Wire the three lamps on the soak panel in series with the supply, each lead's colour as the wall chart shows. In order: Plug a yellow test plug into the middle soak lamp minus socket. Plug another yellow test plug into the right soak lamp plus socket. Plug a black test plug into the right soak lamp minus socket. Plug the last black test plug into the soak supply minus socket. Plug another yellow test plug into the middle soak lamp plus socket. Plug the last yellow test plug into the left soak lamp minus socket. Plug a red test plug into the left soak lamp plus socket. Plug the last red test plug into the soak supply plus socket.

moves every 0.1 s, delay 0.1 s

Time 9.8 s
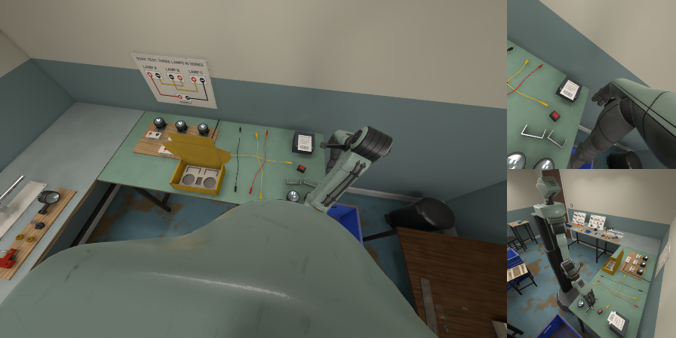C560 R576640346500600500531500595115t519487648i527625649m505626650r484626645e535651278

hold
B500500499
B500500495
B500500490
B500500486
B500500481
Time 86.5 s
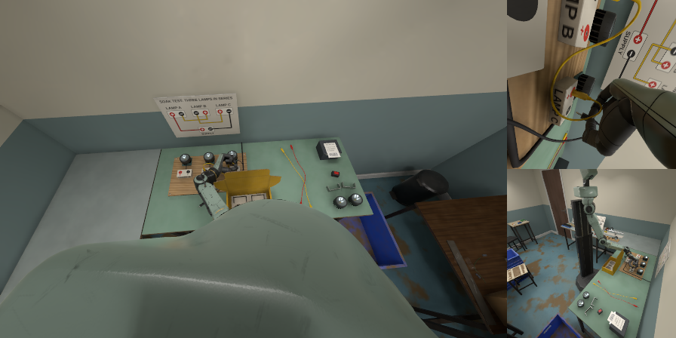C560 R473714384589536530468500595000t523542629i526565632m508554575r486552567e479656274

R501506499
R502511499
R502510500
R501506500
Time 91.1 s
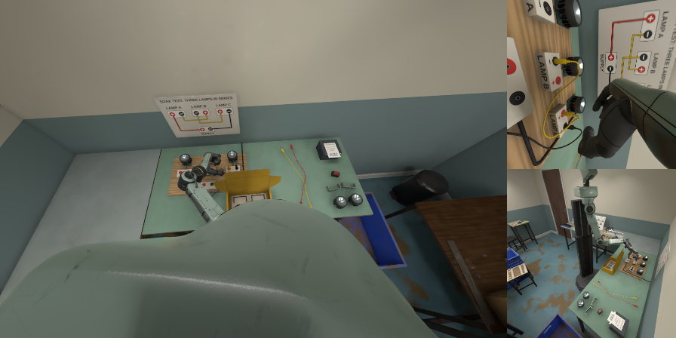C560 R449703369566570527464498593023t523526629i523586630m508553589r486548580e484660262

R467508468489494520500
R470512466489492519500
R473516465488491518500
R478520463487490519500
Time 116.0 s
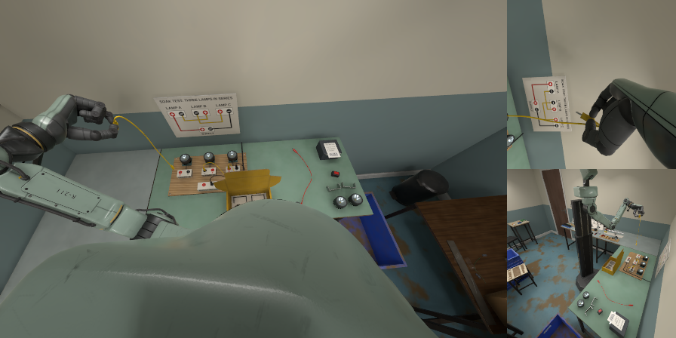C560 R391590338561561551456473585000t523542629i525565631m509554576r486552567e425625266

R467500468503499503500
R470500471503499503500
R472499476503500502500
R476499481502500502500
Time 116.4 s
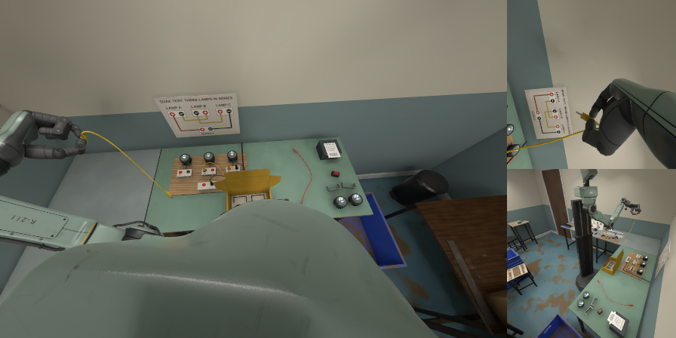C560 R376590325558560554456467584000t523542629i525565631m509554576r486552567e420620257

R486500489
R496499497
Rt500513494i503485489
Rt500509496i502488492m500500499
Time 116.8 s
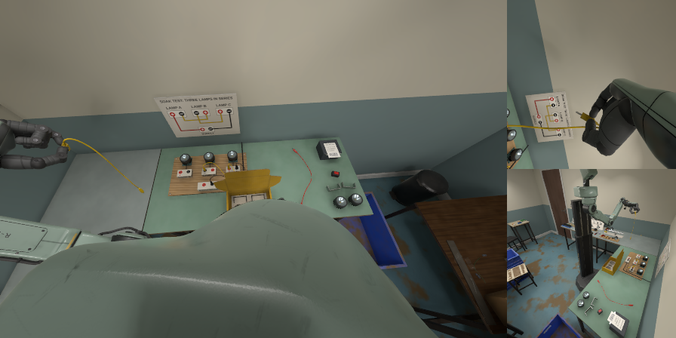C560 R371590321558560555457465583000t523542629i525565631m509554576r486552567e418619255

Rt500506498i502491494
hold
hold
R492501493501500500500
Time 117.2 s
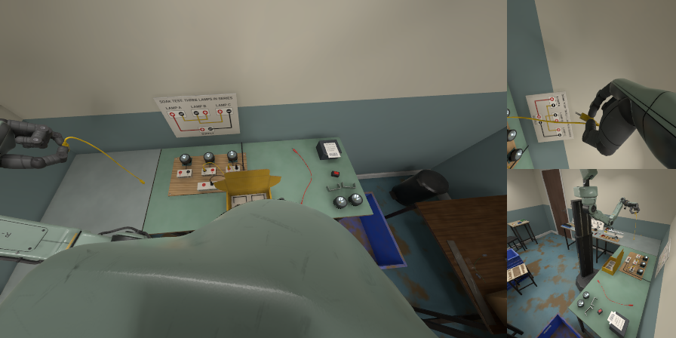C560 R371590321558561555457466583000t523542630i527565631m509554575r486552567e418619255

R486503486502501500500
R486505483502501501500
R489507484t501508496i501489492m500500501
R494507488501500500500t500507497i500490493
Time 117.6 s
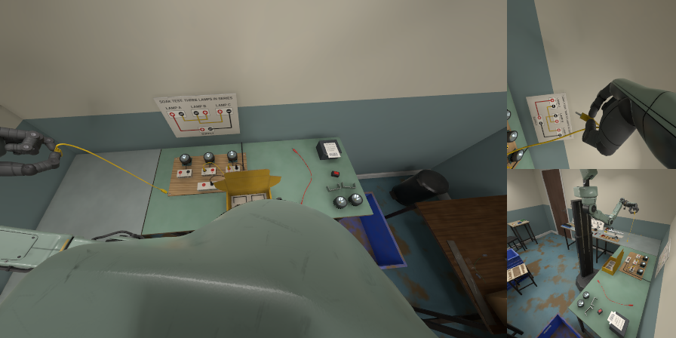C560 R366592315558560556458463583000t523542630i527565631m509554575r486552567e417617251

R498505491501500500500i499491494
R500503495t501507497
hold
hold
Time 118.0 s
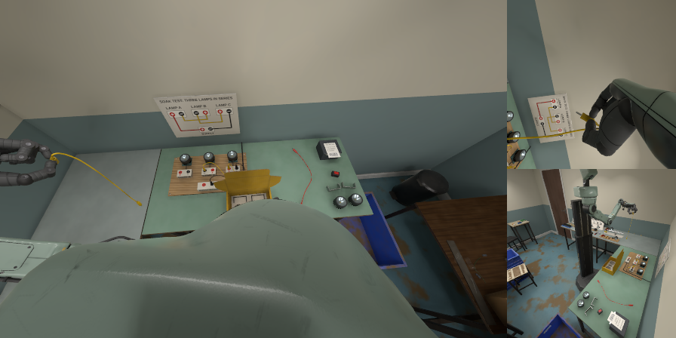C560 R364593312558559556458462582000t523542630i525565631m509554576r486552567e417618249

hold
hold
hold
hold
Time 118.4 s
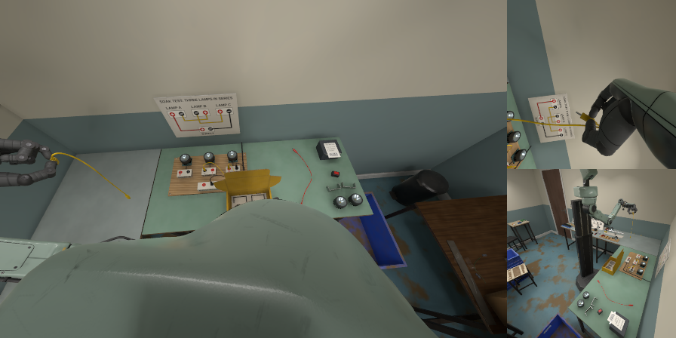C560 R364594312558559556458462583000t523542630i526565631m509554576r486552567e417618249

R500500500
hold
hold
hold
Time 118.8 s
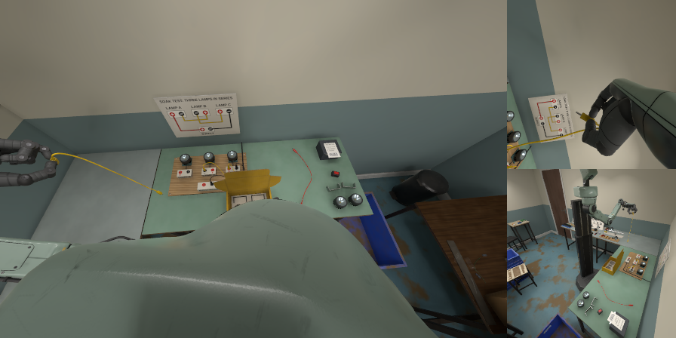C560 R364594312558559556458462583000t523542630i526565631m509554576r486552567e417618250

hold
hold
hold
hold
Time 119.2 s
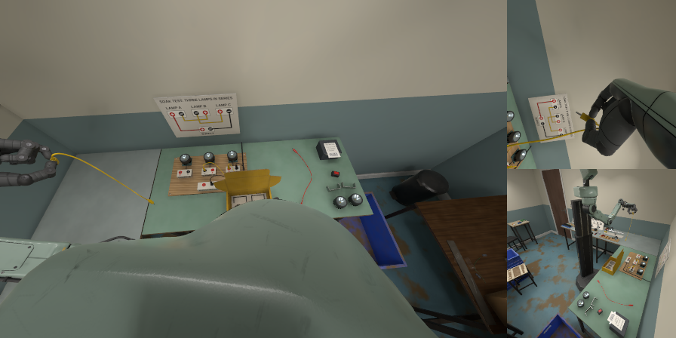C560 R364594312558559556458462583000t523542630i526565631m509554576r486552567e417618249

hold
hold
hold
hold
